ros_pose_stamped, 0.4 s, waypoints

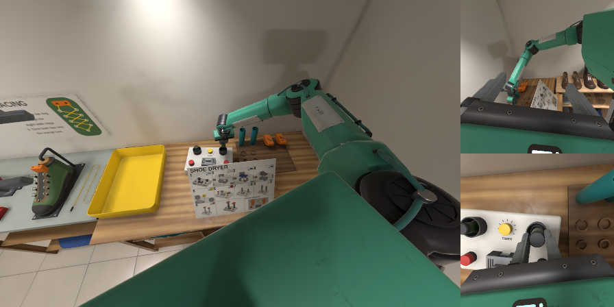R 708 -286 157, 28 -7 -96, -23 -97 1, 26. L 431 205 662, -10 -99 -10, -92 13 -37, 110. Base. Head -27 52. Camera 124 -33 859, 55 -28 -79, -46 -89 0
right_pose: {position: {x: 0.7082, y: -0.2863, z: 0.1566}, orientation: {x: 0.983, y: -0.114, z: 0.145, w: 0.020}}
right_gripper: {position: 0.0265}
left_pose: {position: {x: 0.4307, y: 0.2049, z: 0.6617}, orientation: {x: 0.386, y: -0.635, z: 0.534, w: 0.403}}
left_gripper: {position: 0.1100}
base: {forward: 0.0000, left: 0.0000, turn_left: 0.000}
head: {pan: -0.473, tilt: 0.908}

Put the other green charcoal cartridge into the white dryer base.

right_pose: {position: {x: 0.7094, y: -0.2817, z: 0.1506}, orientation: {x: 0.982, y: -0.114, z: 0.146, w: 0.019}}
right_gripper: {position: 0.0235}
left_pose: {position: {x: 0.4302, y: 0.2035, z: 0.6621}, orientation: {x: 0.386, y: -0.636, z: 0.534, w: 0.402}}
base: {forward: 0.0002, left: 0.0001, turn_left: 0.001}
